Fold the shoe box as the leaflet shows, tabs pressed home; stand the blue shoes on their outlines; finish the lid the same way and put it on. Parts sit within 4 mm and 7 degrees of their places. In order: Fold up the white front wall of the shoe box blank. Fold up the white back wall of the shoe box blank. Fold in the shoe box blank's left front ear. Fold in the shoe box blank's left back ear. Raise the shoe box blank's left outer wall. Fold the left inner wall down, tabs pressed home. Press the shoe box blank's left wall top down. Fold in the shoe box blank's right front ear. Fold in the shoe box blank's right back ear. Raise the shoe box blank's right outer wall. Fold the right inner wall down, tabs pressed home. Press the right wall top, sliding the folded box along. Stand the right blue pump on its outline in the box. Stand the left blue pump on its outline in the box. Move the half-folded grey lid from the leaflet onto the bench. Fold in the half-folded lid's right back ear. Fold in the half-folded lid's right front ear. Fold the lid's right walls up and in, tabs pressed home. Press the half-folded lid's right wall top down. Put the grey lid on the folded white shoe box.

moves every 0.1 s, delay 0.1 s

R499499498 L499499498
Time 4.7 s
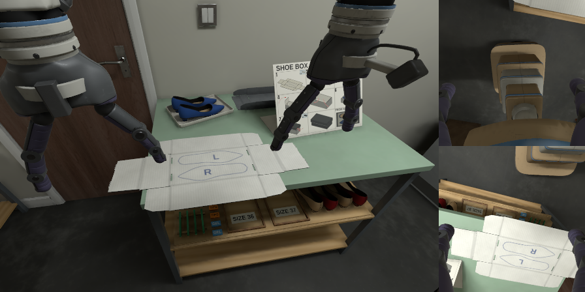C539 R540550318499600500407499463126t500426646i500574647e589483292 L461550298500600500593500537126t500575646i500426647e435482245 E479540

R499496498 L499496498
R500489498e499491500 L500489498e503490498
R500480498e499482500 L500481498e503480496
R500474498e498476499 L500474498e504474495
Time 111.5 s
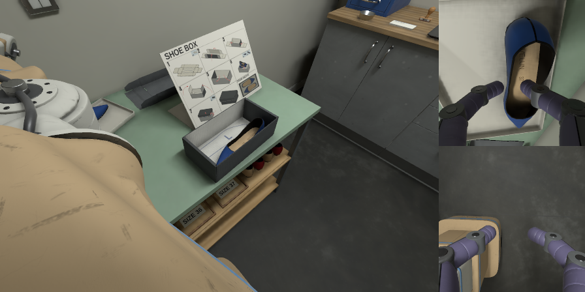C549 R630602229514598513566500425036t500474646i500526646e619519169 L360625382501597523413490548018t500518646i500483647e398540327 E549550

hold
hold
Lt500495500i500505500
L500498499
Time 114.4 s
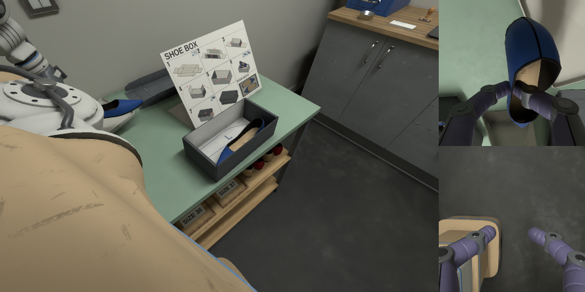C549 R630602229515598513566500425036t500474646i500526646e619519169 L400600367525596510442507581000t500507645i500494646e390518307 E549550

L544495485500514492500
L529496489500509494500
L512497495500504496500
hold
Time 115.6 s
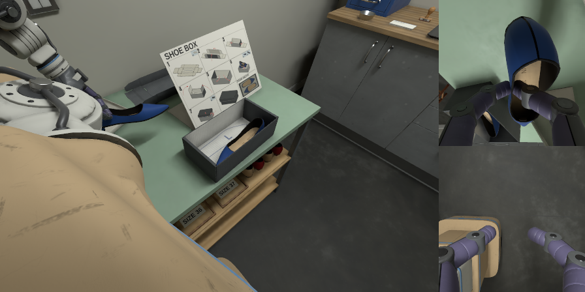C549 R629602229514598513566500425036t500474646i500526646e619519169 L418598362537593503459513590000t500507645i500494646e389519306 E549550

L505499499
L515501499501502500500
L530503500502504499500e499512506
L549504500502506499500e501519514
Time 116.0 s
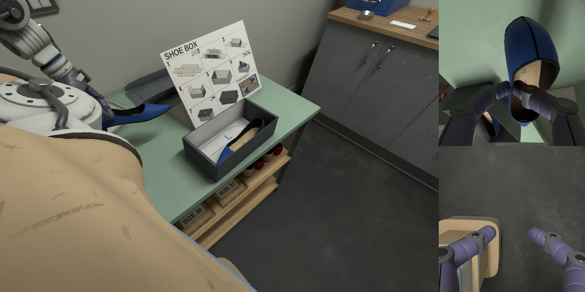C549 R629602229514598513566500425036t500474646i500526646e619519169 L421599362537593503460513591000t500507645i500494646e389520306 E549550

L571503497502509499500e505524525
R500499499 L589498492503513498500e513527537
L597490486504516497500e522526546
L590484481504516497500e531521549
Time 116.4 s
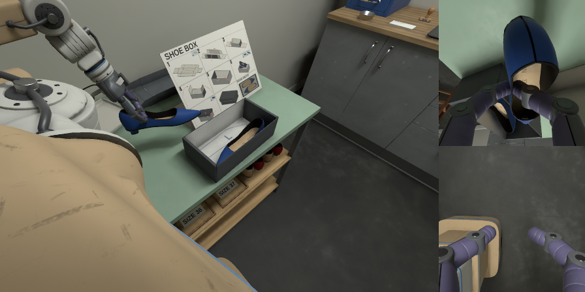C549 R630602229515598513566500425036t500474646i500526646e619519169 L449601362539592501473510596000t500507645i500494646e392530317 E549550

L585478476503516496500e538515550
L574473473503516496500e543508547
L565471470503515496500
L557469469503514496500
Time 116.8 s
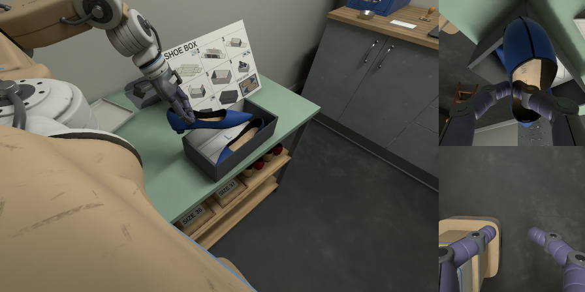C549 R629602229514598513566500425036t500474646i500526646e619519169 L484593353542591496495506600000t500507645i500494646e406536337 E549550

L548472470502513497500
L537474474501511497500e537488519
L527479479501508497500e526488512
L515485485501505498500
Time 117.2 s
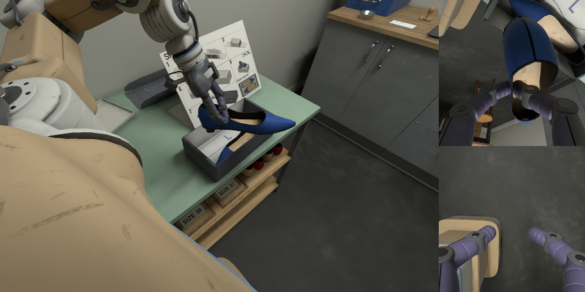C549 R629602229514598513566500425036t500474646i500526646e618519169 L505582342544590492514502599000t500507645i500494646e423533349 E549550

L506492492
hold
hold
L499499500500500499500
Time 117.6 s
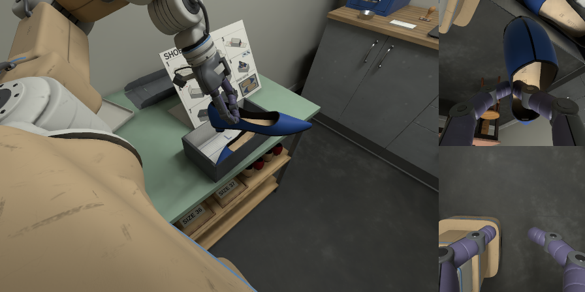C549 R629602229514598513566500425036t500474646i500526646e618519169 L509578338544589491518501598000t500507645i500494646e428530351 E549550

hold
L497501505500495501500
L493504513500488504500e501494499
L491507518500483506500e501492500
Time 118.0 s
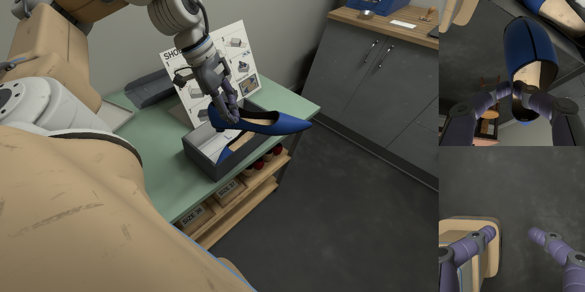C549 R629602229514598513566500425036t500474646i500526646e618519169 L509579339545589492516501599000t500507645i500494646e427530351 E549550

L490507519500481506500e504493500
L490507519501481505500e503494500
L491507519501481505500e503491500
L491507519502481504500e503492500
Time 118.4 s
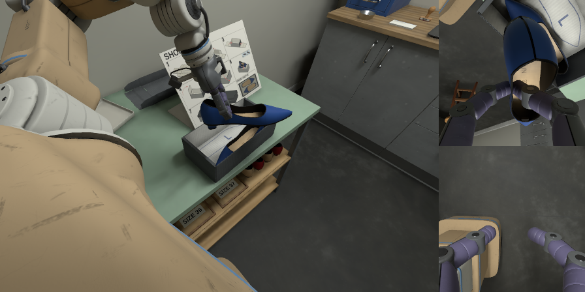C549 R629602229514598513566500425036t500474646i500526646e618519169 L505583348538593502490502599000t500507645i500494646e427528350 E549550

L490507520502480504500e505492500
L490508518502481503500e506494500
L491510518503481503500e507494501
L492512515503481503500e509491501
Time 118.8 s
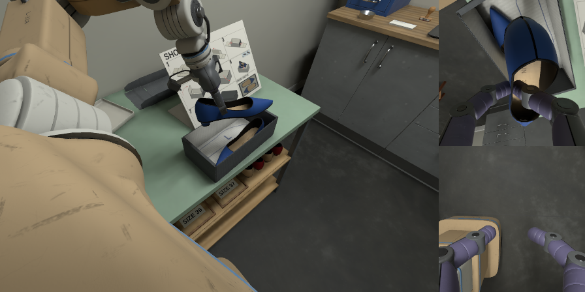C549 R629602229514598513566500425036t500474646i500526646e618519169 L501587356530595513462499593000t500507645i500494646e428525350 E549550

L493515513504481502500e511490501
L495521509503484501500e510494502
L497530505503487501500
L498525502502492501500
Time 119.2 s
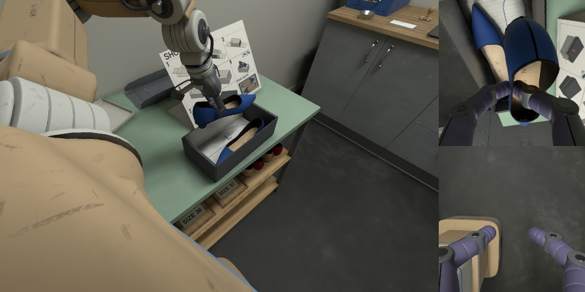C549 R629602229514598513566500425036t500474646i500526646e618519169 L498594363522595524440494580000t500507645i500494646e431522351 E549550

L499511499
hold
hold
L499497499
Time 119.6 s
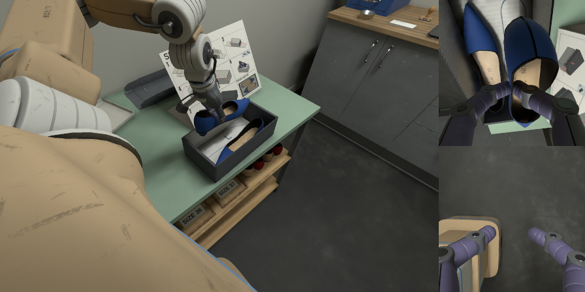C549 R629602229514598513566500425036t500474646i500526646e618519169 L498602363519595527434492575000t500507645i500494646e434523352 E549550

hold
L499499499
L500504499501501500500
L500513499502501500500
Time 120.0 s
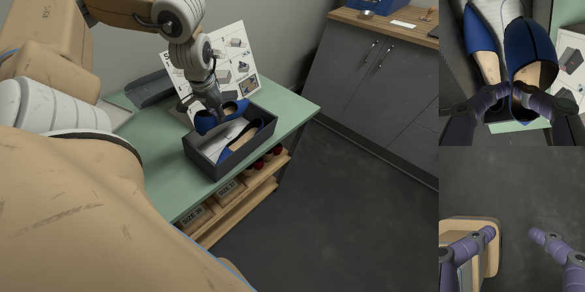C549 R629602229514598513566500425036t500474646i500526646e618519169 L498602364519595526435492575000t500507645i500494646e434523352 E549550

L500528499
L499541499
L499546499
L499543499
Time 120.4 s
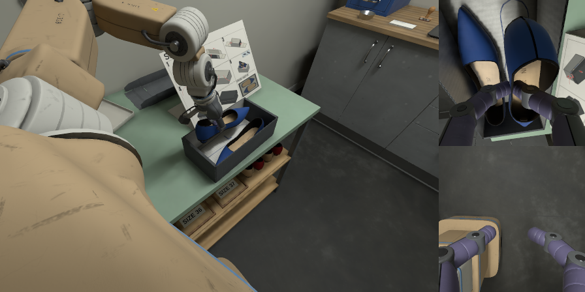C549 R629602229514598513566500425036t500474646i500526646e618519169 L498613364519594528435491576000t500507645i500494646e436528354 E549550

L499532499e503521502
L499519499t500483491i500523487e500518501
L499508499t500496498i500506498
Lt500502500i500499500
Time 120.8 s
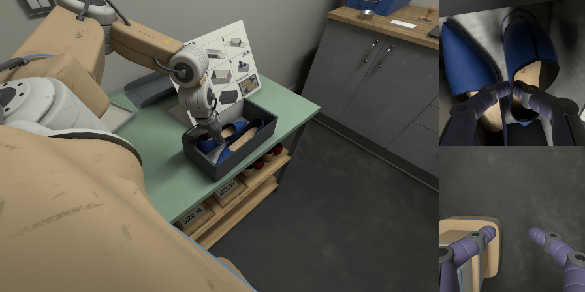C549 R629602229514598513566500425036t500474646i500526646e618518169 L498628364519594528435491576000t500507645i500494646e438536355 E549550

Lt500504500i500497500
Lt500505500i500494500
Lt500506500i500493500
Lt500504500i500495500
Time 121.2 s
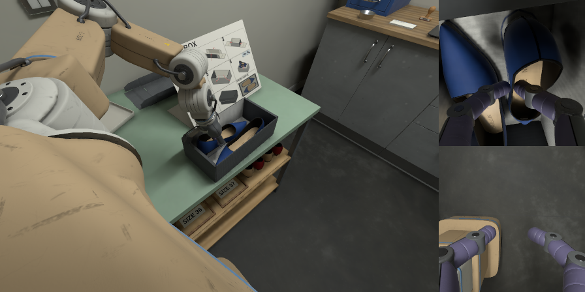C549 R629602229514598513566500425036t500474646i500526646e618518169 L498628364519594528435491576004t500511646i500490646e437536355 E549550

Li500498500
L500496499
L500487499
L499477499t500503500i500497500
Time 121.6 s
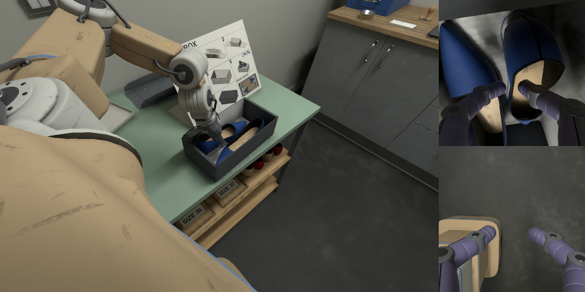C549 R629602229514598513566500425036t500474646i500526646e618518169 L498628364519594528435491576013t500515646i500486646e437536355 E549550

L499468499
L499461499
L500458499
L500462499
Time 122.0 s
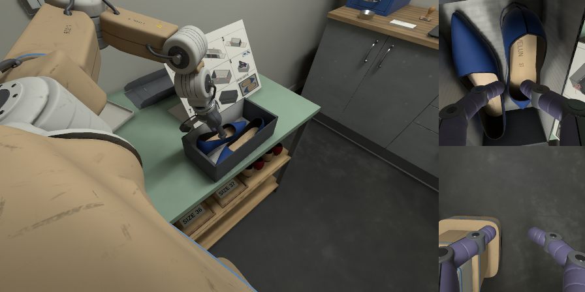C549 R629602229514598513566500425036t500474646i500526646e618518169 L498616364520594528435491576018t500518646i500483646e435532354 E549550

L500477499
hold
hold
L499499499
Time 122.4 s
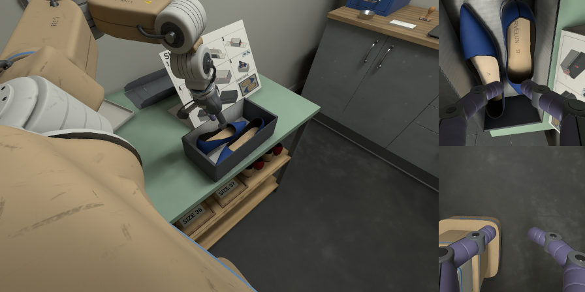C549 R629602229514598513566500425036t500474646i500526646e618518169 L498606364520594528435491576018t500518646i500483646e434529353 E549550

L496498499500498499500i500499500
L488495500500492496500
L481493501500485493500
L477492501499482491500
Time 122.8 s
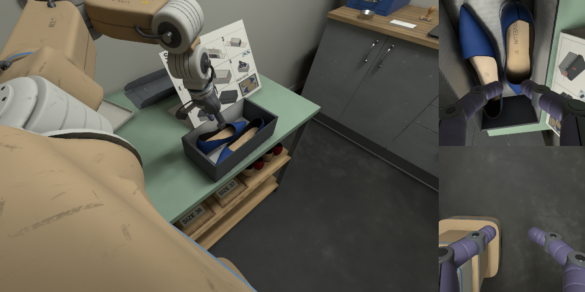C549 R629602229514598513566500425036t500474646i500526646e618518169 L496606364520594529432492572019t500518646i500482646e431529352 E549550

L476492502499481491500
L476492502499482491500
L478493502499483492500
L480494501499484492500
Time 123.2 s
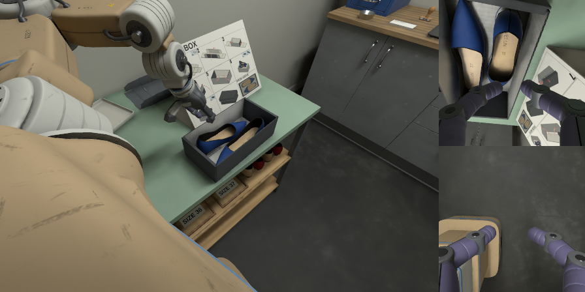C549 R629602229514598513566500425036t500474646i500526646e618518169 L486603365524591533415504552019t500518646i500482646e418534346 E549550

L481493501499485492500
Re500499501 L479492501499485492500e476507481
L478493502498484491500e474504478
L477493503498483490500e474501475
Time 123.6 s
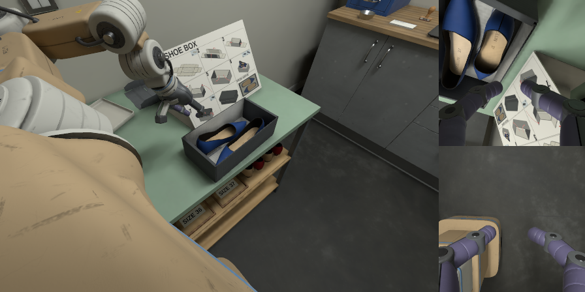C549 R629602229514598513566500425036t500474646i500526646e618518169 L478600366527589538406515531019t500518646i500482646e408540339 E549550

L477492504498483489500e473501471
L477493505498483490500e476499472
L478493507498483489500e478495471
L479494508498484489500e481496471
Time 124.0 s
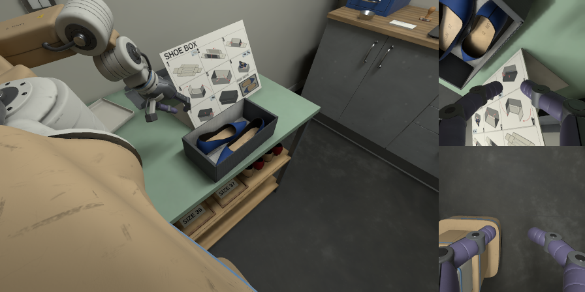C549 R629602229514598513566500425036t500474646i500526646e619518169 L469598368530586542405530507019t500518646i500482646e397540327 E549550

L479494510498484489500
L480495510497484489500
L480495512497484488500
L481496512497484488500
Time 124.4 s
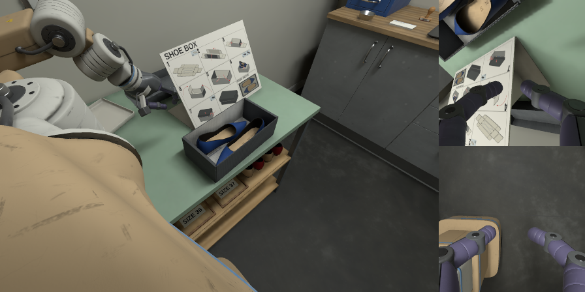C549 R629602229514598513566500425036t500474646i500526646e619518169 L460596373533582546412544484019t500518646i500482646e390540315 E549550

L481496513497485488500
L482496514497485488500
L483497515497485488500e496510488
L484497516497485487500e498511491
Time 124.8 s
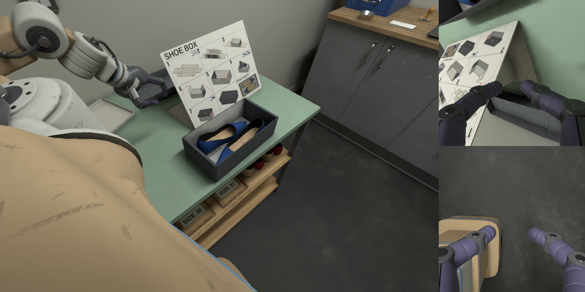C549 R629602229514598513566500425036t500474646i500526646e619518169 L452595379536579550427557463019t500518646i500482646e387542307 E549550

L484497516496485487500e499509494
L484497517496485487500
L485498517496485487500
L486498517496486487500
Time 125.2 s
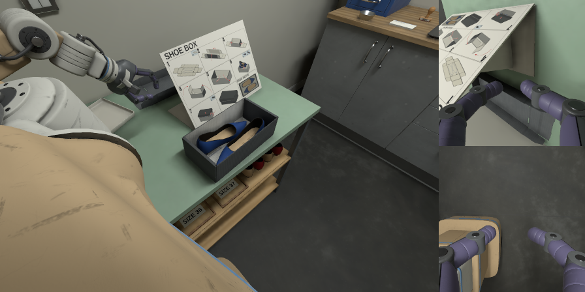C549 R629602229514598513566500425036t500474646i500526646e619518169 L446594386539574554449567446019t500518646i500482646e387546304 E549550

L485497517496486487500
L485497517496486487500
L486497518496486486500
L487498518496486486500
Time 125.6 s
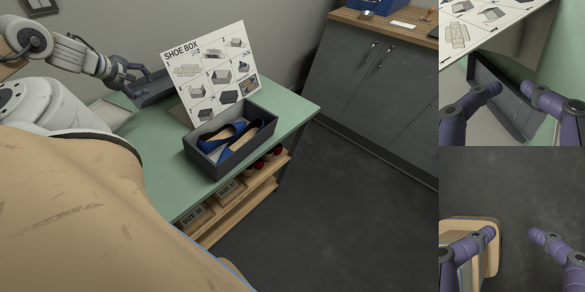C549 R629602229514598513566500425036t500474646i500526646e619518169 L440594394542570558475570433019t500518646i500482646e387548304 E549550

L488498519496486486500
L489497519495487486500e505510509
L490497519495488485500e505508510
L492497520495488485500e505505510
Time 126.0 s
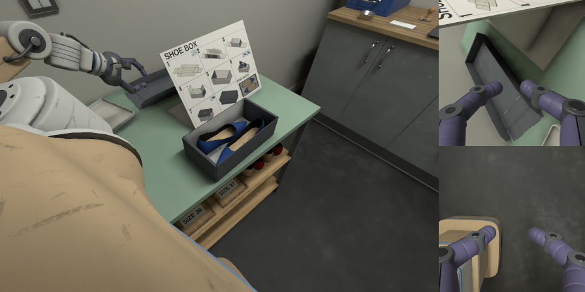C549 R629602229514598513566500425036t500474646i500526646e619518169 L435593402544565562503568426019t500518646i500482646e388551307 E549550

L493498521495487485500e506505513
L497497521495488486500e507505514
L499497521495488485500e508506516
L502497521495488485500
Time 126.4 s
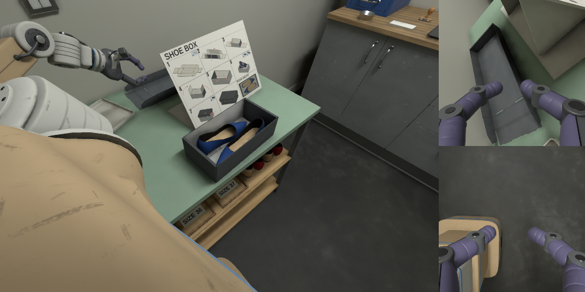C549 R629602229514598513566500425036t500474646i500526646e619519169 L432593412547560565530558424019t500518646i500482646e391554312 E549550

L504497522494488485500
L507498524494489485500
L511497528495490485500
L519497535496493489500
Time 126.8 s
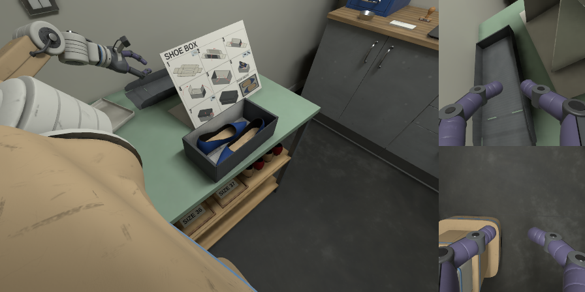C549 R629602229514598513566500425036t500474646i500526646e619519169 L434593422549555568554542427019t500518646i500482646e395555319 E549550

L525497541
L529496547
L527496546501499501500
L518495530
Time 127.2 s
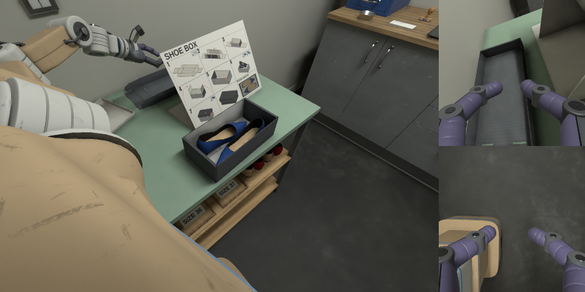C549 R629602229515598513566500425036t500474646i500526646e619519169 L443593439550553568562533429019t500518646i500482646e405548335 E549550

L508495511
hold
hold
hold
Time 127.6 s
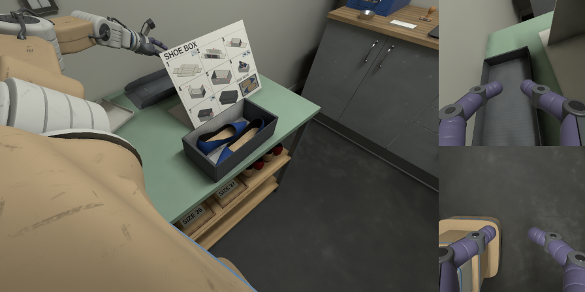C550 R629602229515598513566500425036t500474646i500526646e618518168 L448592448549553569562534430019t500518646i500482646e413541342 E549550

hold
L500498497
L500497496
hold
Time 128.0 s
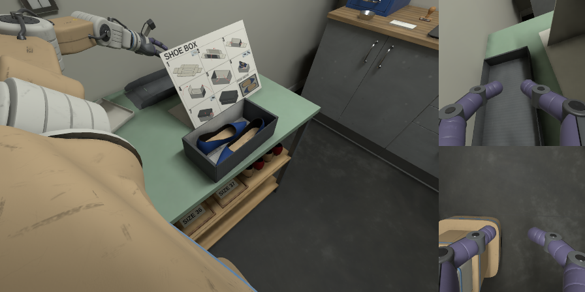C550 R629602229514598513566500425036t500474646i500526646e619518169 L448592448549553569562534430019t500518646i500482646e413541342 E549550

hold
hold
R500500499 L500499498
R500505499e502513501 L500503498e501503501
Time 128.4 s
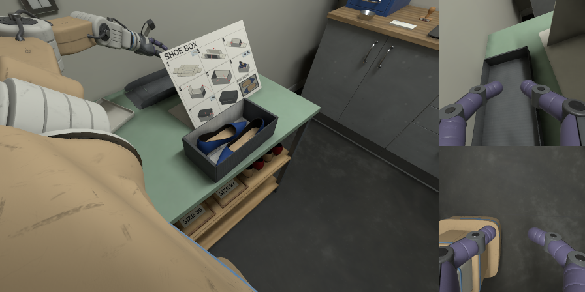C549 R629602229514598513566500425036t500474646i500526646e619518169 L448592447549553569562534430019t500518646i500482646e412541342 E549550

R500512498e504526500 L500510497e501511501
R500519498e504533500 L500517497e501516501
R500523498e504534501 L500521498e503517502
R500519499e503529502 L500518498e502517502
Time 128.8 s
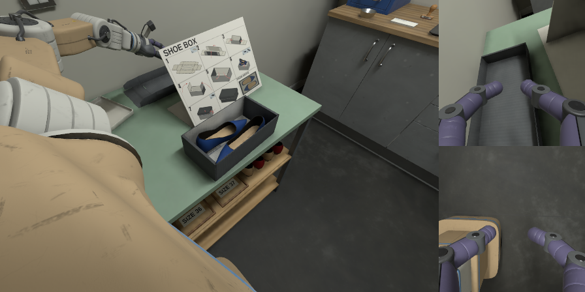C549 R629604229514598513566500425036t500474646i500526646e620523168 L448593447549553569562534430019t500518646i500482646e412541342 E549550

R500517498e502525502 L500515498e501517501
R499515499e502523502 L499514498e501517501
R499516498e502522502 L499515498e501517501
R500517499e502522502 L500515498e501517501
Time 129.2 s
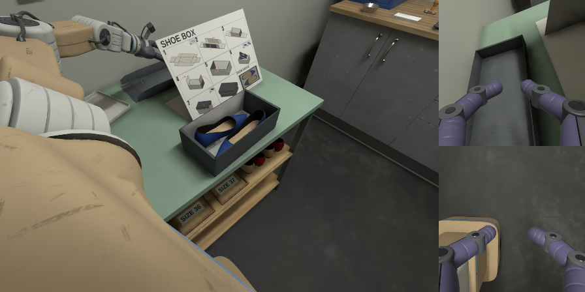C549 R629605228515598513566500425036t500474646i500526646e620528168 L447594447549553569562534430019t500518646i500482646e412542342 E549550

R500517499e501521502 L500515498e501517501
R500516498e501519502 L500514498e501517501
R500515498e501518502 L500514497e500518500
R500514499e501516502 L500513498e500516501
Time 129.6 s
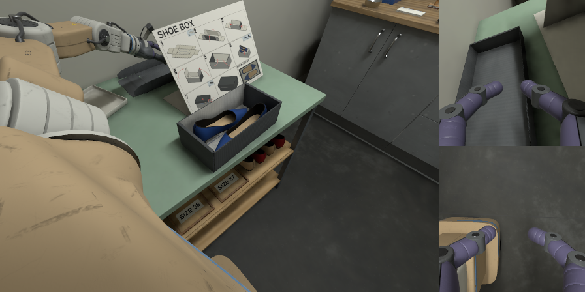C549 R628605228514598513566500425036t500474646i500526646e620529167 L446594446549553569562534430019t500518646i500482646e411542341 E549550

R499515499e501516502 L500514498e501515501
R499516499e501516502 L500514498e501515501
R500515499e501516502 L500513498e500516501
R500514499e501516501 L499512498e500515501
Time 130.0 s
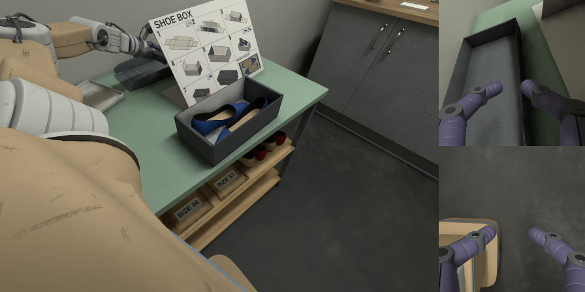C549 R627605227514598513566500425036t500474646i500526646e620529167 L446594446549553569562534430019t500518646i500482646e411542341 E549550

R500512498e501514501 L499510497e499515500
Re500510501 L500504498e499512500
Le500505500
Le501499501
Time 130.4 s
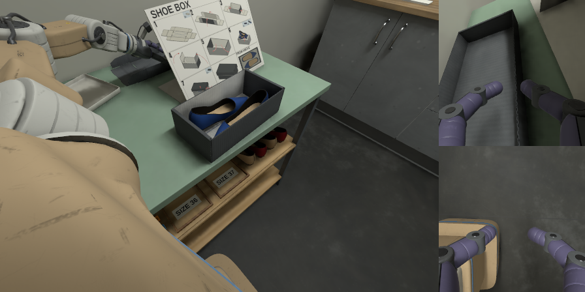C550 R627603227515598513566500425036t500474646i500526646e619528166 L445592445549553569562534430019t500518646i500482646e409542340 E549550

Le501496501
Le501497501
R500500499
hold
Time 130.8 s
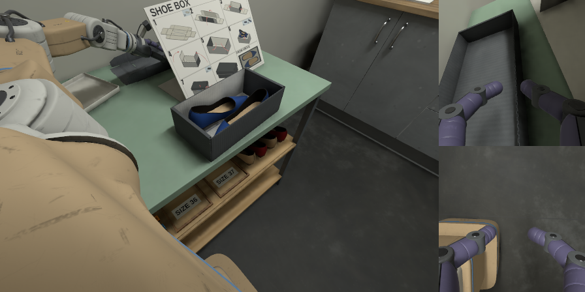C549 R627602227514598513566500425036t500474646i500526646e619528166 L445592445549553569562534430019t500518646i500482646e409541340 E549550

L500498499
L500510503
L501525508
L506528511
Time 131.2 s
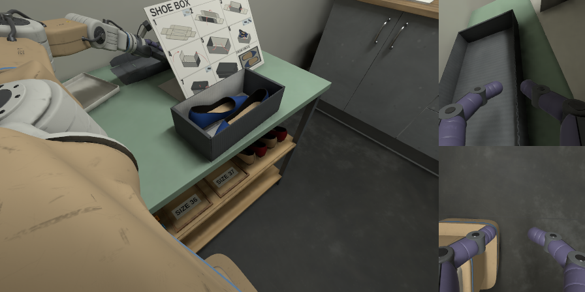C549 R627602227514598513566500425036t500474646i500526646e619528166 L445593446549553569562534430019t500518646i500482646e411541341 E549550

L512521511
L511512506
hold
hold
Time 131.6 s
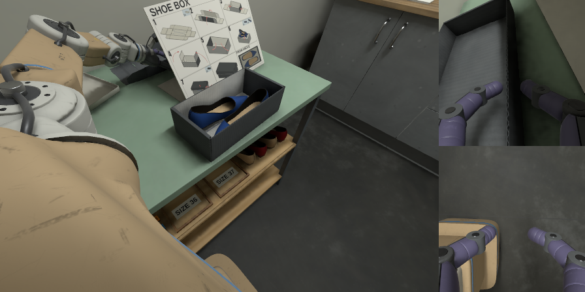C550 R627602227514598513566500425036t500474646i500526646e619528166 L449604450549553569562534429019t500518646i500482646e421545347 E549550

Lt500497500i500503500
L500498499t500496500i500505500
hold
Lt500496500i500505500
